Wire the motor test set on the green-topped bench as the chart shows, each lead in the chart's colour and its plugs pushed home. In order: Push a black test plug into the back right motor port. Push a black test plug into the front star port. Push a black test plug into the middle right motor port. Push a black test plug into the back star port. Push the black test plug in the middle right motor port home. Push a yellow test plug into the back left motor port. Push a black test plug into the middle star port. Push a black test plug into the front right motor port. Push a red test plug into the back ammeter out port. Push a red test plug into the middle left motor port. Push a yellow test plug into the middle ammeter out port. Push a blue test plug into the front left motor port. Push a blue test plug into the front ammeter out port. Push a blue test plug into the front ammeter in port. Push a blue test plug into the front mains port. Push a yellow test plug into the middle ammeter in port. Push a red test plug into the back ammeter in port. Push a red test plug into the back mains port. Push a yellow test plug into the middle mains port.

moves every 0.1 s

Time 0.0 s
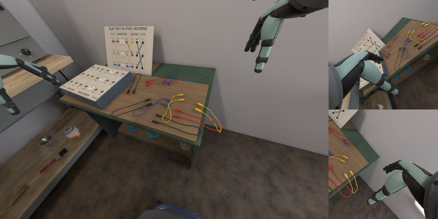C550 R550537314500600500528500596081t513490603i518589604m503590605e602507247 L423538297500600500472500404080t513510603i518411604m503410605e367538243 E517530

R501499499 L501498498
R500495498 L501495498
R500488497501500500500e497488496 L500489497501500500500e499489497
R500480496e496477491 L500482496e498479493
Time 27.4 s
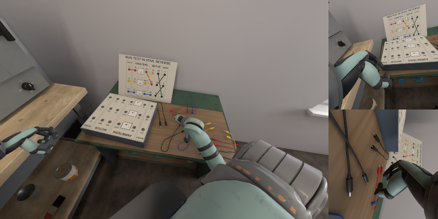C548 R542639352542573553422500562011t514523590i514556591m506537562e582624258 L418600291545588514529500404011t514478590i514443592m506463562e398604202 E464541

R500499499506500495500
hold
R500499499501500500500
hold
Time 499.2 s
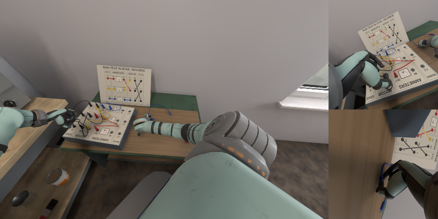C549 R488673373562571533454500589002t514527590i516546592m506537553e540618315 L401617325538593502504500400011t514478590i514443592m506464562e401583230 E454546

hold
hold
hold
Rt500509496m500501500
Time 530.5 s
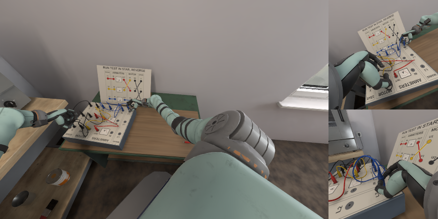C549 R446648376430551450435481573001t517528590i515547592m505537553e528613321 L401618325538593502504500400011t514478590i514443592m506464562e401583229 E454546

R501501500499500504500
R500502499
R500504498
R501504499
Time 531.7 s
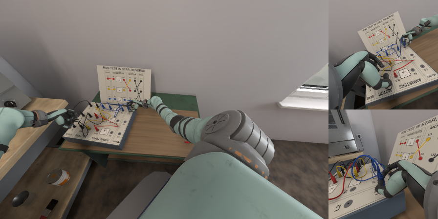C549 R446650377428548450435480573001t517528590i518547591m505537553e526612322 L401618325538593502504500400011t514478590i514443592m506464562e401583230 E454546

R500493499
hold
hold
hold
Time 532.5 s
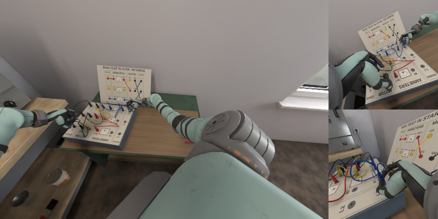C549 R446649376434552446434494575001t514529590i518547592m505537553e529611323 L401618325538593502504500400011t514478590i514443592m506464562e401583229 E454546

R501496498490500485500t503509496i500490494
R501497498494500491500
hold
hold
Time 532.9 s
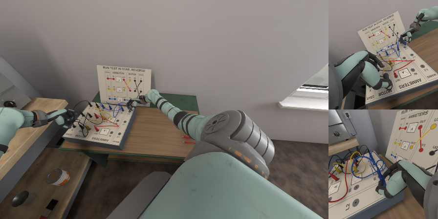C549 R446648376442555440434511574001t516528590i515547592m505537553e530609326 L401618325538593502504500400011t514478590i514443592m506464562e401583229 E454546

hold
R500498499501500505500
R500499499502500510500
R500500498503500512500
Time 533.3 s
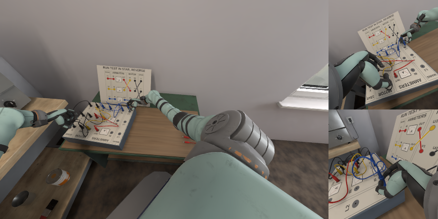C549 R446648376438552441433505574001t516528590i515547592m505537553e529610325 L401618325538593502504500400011t514478590i514443592m506464562e401583229 E454546

R499500498503500511500
R499501498501500506500
R500503498500500502500
R501503498
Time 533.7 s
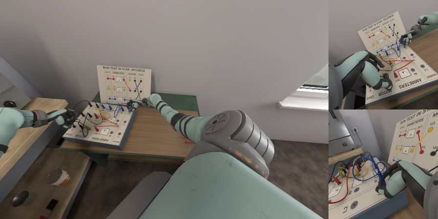C549 R446650376433546442433496574001t516528590i515547592m505537553e527610324 L401618325538593502504500400011t514478590i514443592m506464562e401583229 E454546

R501502498
hold
hold
hold
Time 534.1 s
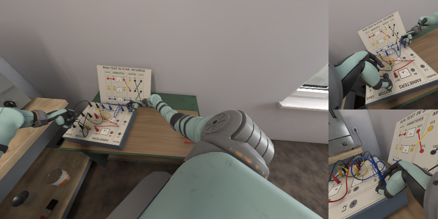C549 R446651376433546442433496574001t516528590i516547592m505537553e526610324 L401618325538593502504500400011t514478590i514443592m506464562e401583229 E454546

R501500498t501511495i502489493
Rt502516491i504484489
R501501498t502517491i503483488
Rt502518490i503482487
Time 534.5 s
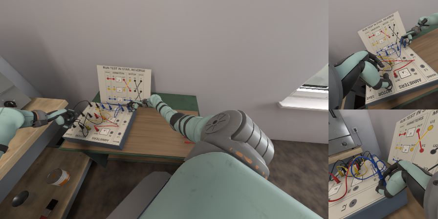C549 R446651376433546442433496574001t516529589i516547591m505537553e526610325 L401618325538593502504500400011t514478590i514443592m506464562e401583230 E454546

R501501498t502517491
hold
hold
hold
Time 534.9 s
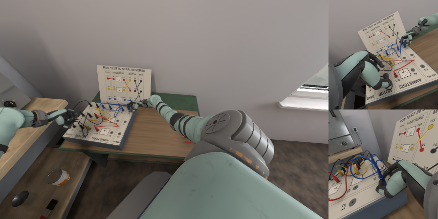C549 R446652376433546442433496574001t515529590i516547592m505537553e526610324 L401618325538593502504500400011t514478590i514443592m506464562e401583229 E454546

hold
R500500498
R500502498
R501503499
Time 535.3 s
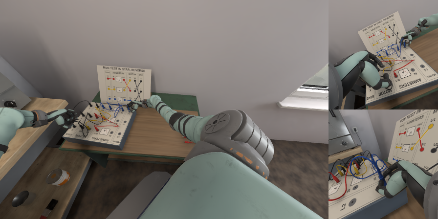C549 R446652376433546442433496574001t516529589i516547592m505537553e525609325 L401618325538593502504500400011t514478590i514443592m506464562e401583230 E454546

R501503499
hold
hold
hold
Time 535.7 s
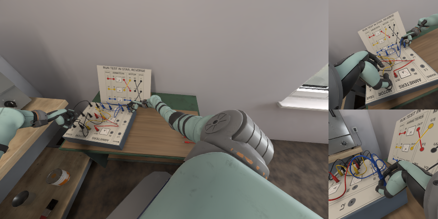C549 R446652376433546442433496574001t516529589i516547591m505537553e524609326 L401618325538593502504500400011t514478590i514443592m506464562e401583230 E454546

R501501498t501512494i502487492
R501500499t500504499i500496498
R500499499t500499500i500501500
R500498499t500499500i500501500
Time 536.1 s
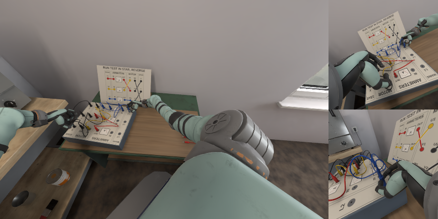C549 R446652376433546442433496574003t516527590i516548592m505537553e524609325 L401618325538593502504500400011t514478590i514443592m506464562e401583230 E454546

R501495498t500498500i500501500
R501491498t500498500i500502500
R501488498t500497501i500503500
R501488498t500497500
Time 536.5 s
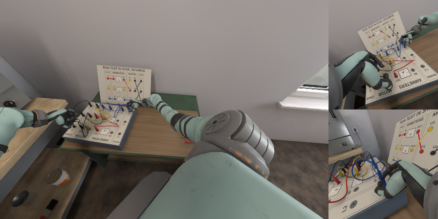C549 R446650376433546442433496574006t516525590i516550592m505537553e527610324 L401618325538593501504500400011t514478590i514443592m506464562e401583229 E454546

R501491499t499499500i499503500m500499502
R500493499t499501500m500500505
Rm500499506
Rm500499506
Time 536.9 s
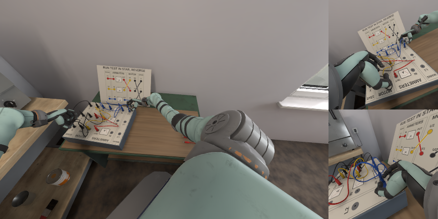C549 R446648376433546442433496574008t515525590i515553592m505536558e528610324 L401618325538593502504500400011t514478590i514443592m506464562e401583229 E454546

Rt499501500m500500504
Rm500500503
Rt499502500i500497500
Rt500504500i501495500
R501499498i501495500
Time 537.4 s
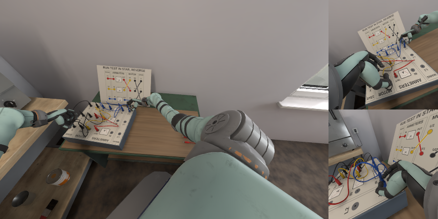C549 R446648376433546442433496574004t514527590i515551592m505536562e528610324 L401618325538593502504500400011t514478590i514443592m506464562e401583229 E454546

Rt500503500
Rt500502500
Rt500502500
R500499498t500502499i500496498
R500501498t500501500i500499500
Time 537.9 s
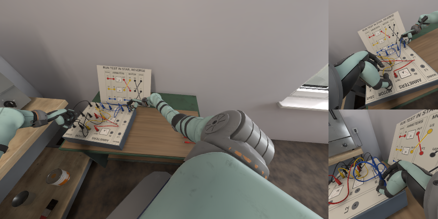C549 R446648376433546442433496574000t515530590i516547592m505536562e528611324 L401618325538593502504500400011t514478590i514443592m506464562e401583229 E454546

R500501499t500502499i500497499
R500503498t500507497i501493497m500500498
R500504498t501509495i502491495m500500497
R500506498t500508496i501493496
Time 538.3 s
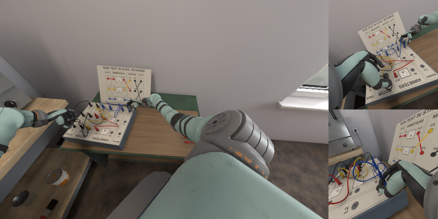C549 R445649376433546442433496574000t516532589i516546591m506536560e526610325 L401618325538593502504500400011t514478590i514443592m506464562e401583230 E454546

R500506498t500505498i501494497m500500497
R500506497i500495498
R501507497t499503499i501496498m500500497
R501506498
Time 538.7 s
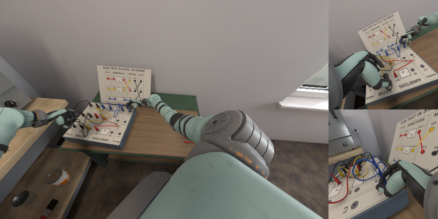C549 R445650376433546442433496574000t517532589i516546591m506536557e525610325 L401618325538593502504500400011t514478590i514443592m506464562e401583230 E454546

R500505498m500500497
hold
Rt498504499i500495498m500500498
Rt498505499m500501498
Ri501494498
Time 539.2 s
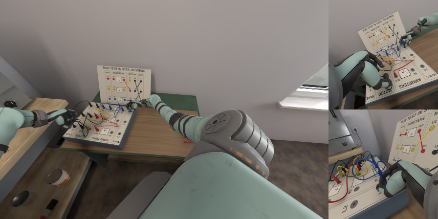C549 R445651376433546442433495574000t517532588i516545590m506537553e525610325 L401618325538593502504500400011t514478590i514443592m506464562e401583230 E454546

R500499500500500500500i501494498m500501499
hold
Rt499506498
hold
hold
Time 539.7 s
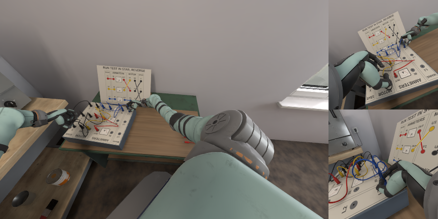C549 R445650376433546442433495574000t516532589i516545591m506537553e525610325 L401617325538593502504500400011t514478590i514443592m506464562e401583230 E454546

R500498499
hold
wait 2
R500498499
hold
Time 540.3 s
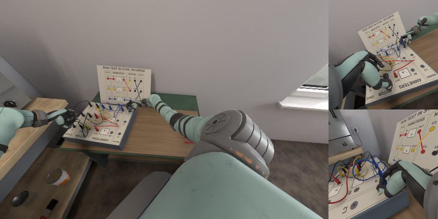C549 R445650376433546442433495574000t516532589i516545591m506537553e525610324 L401618325538593502504500400011t514478590i514443592m506464562e401583230 E454546

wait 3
R501501498t500504499i501497498m500500501
R502504497t499497501i499504499m500498503
R502504497t499492502i499510500m500499508
R501503498t498490502i498511500m500500507
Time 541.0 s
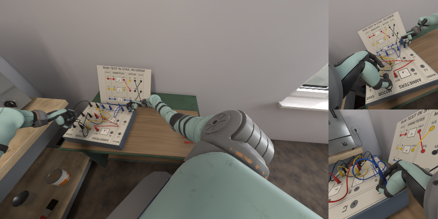C549 R445651376432546442433495574000t516531589i516547590m506536555e525610324 L401617325538593502504500400011t514478590i514443592m506464562e401583230 E454546

Rt498491502i499510501m500500505
Rt499496501i499504501m500500503
Rt500499500i500500501
Ri500499500
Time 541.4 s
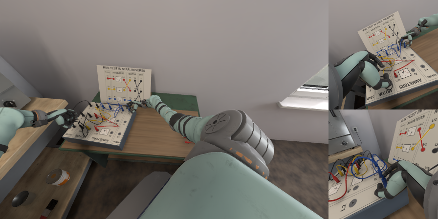C549 R445652375433546442433496574012t514522591i514557592m506536562e525610324 L401618325538593501504500400011t514478590i514443592m506464562e401583229 E454546

hold
hold
hold
R501497499
R506490504
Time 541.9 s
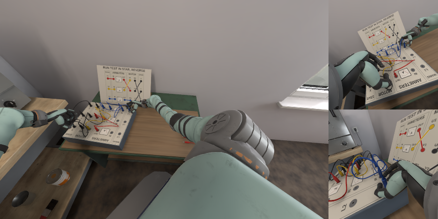C549 R446651375433546442433496574012t515522591i514556591m506536562e526610324 L401618325538593502504500400011t514478590i514443592m506464562e401583229 E454546

R513481509
R514467510
R512455507
R517457501502494497500
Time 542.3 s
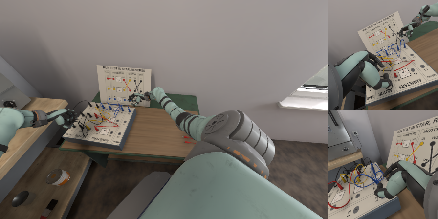C549 R452636380434547442432496574012t515522591i514557591m506536562e533610326 L401618325538593502504500400011t514478590i514443592m506464562e401583229 E454546

R525467495506486494500
R532480491509480492500
R537490490511477492500
R538496490512476492500
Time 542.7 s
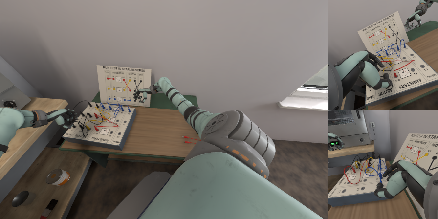C549 R467630376459563434413496550012t515522591i514557591m506536562e543605331 L401618325538593502504500400011t514478590i514443592m506464562e401583229 E454546

R539497489512476493500
R539496488513476494500
R539497488514476495500
R539497488514475497500
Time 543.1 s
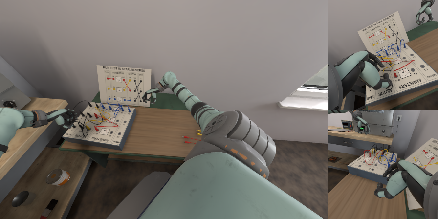C549 R485630372488579440401497516012t515522591i514557591m506536562e551600334 L401618325538593502504500400011t514478590i514443592m506464562e401583229 E454546

R539497487514475498500
R539497487515476499500
R540498487515476501500
R540498487514476502500
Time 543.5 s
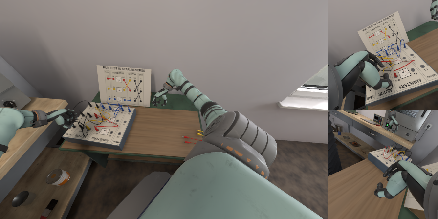C549 R503630367506591460402497479012t515522591i514557591m506536562e562598333 L401618325538593502504500400011t514478590i514443592m506464562e401583229 E454546

R540497487513476503500
R541497487513476505500e525498490
R541498487513476506500e524500487
R541499487512476507500e525499485
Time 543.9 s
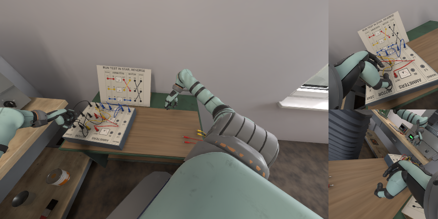C549 R521630363509598483416498446012t515522591i514557591m506536562e575597327 L401618325538593502504500400011t514478590i514443592m506464562e400583229 E454546

R542499487511476508500e526498484
R542499487511476509500e530492483
R542499488510476510500e531487483
R542498488509476511500e530483483
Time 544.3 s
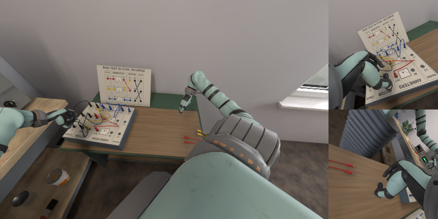C549 R537630359499600499438498422012t515522591i514557591m506536562e588594319 L401617325538593502504500400011t514478590i514443592m506464562e400583229 E454546

R543499488508476511500e530480483
R543499488507476512500e529476484
R542499489505476513500e526475485
R543499490504476514500e521474488
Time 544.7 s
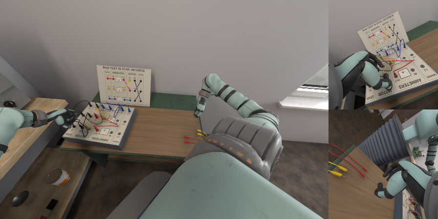C549 R557630354475597506475499403012t515522591i514557591m506536562e601585311 L401617325538593502504500400011t514478590i514443592m506464562e400583230 E454546

R542500490503477514500e518474489
R539507490502479513500e511482494
R534519491501481511500e504493498
R522533495501488507500e496508502
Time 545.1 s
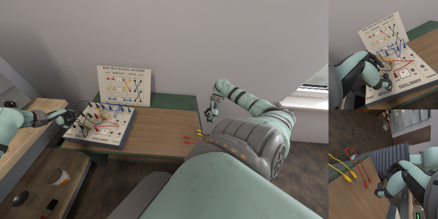C549 R572636351457590498504500400012t515522591i514557591m506536562e606577308 L401618325538593502504500400011t514478590i514443592m506464562e400583230 E454546

R509546498e488525503
R501547498500499500500
R499540498
R499531498
